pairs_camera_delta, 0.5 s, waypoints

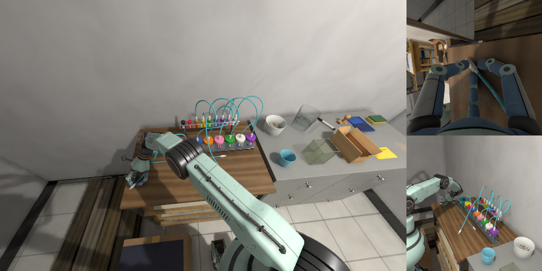R -367 251 750, -38 91 17, 39 -1 92, 19, tips 0 -19 147, 15 7 145, -15 7 145. Base. Head -6 50. Camera 1552, 0 -64 -77

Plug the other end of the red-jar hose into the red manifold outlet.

position x=+0 y=+3 z=+2 rotation rx=-0.1 ry=+0.1 rz=-0.1 grip=-19 thumb thumb_x=+0 thumb_y=+4 thumb_z=+0 index index_x=-19 index_y=-6 index_z=-7 middle middle_x=+20 middle_y=-7 middle_z=-8 | base forward=+0 left=+0 turn_left=+0.0
